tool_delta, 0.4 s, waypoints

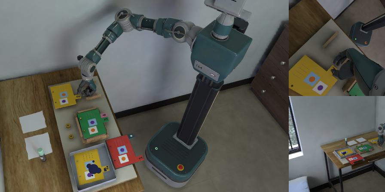R -237 1202 986, -56 77 -30, 67 63 38, 17, tips 15 31 124, 24 63 125, 6 62 125, -10 40 66, -21 39 60. Base. Camera 2010, 8 77 64, 99 -10 0

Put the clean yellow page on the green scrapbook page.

R498502504500500500508t500496500i500504500m500504500r500500500l500500500 B500500500
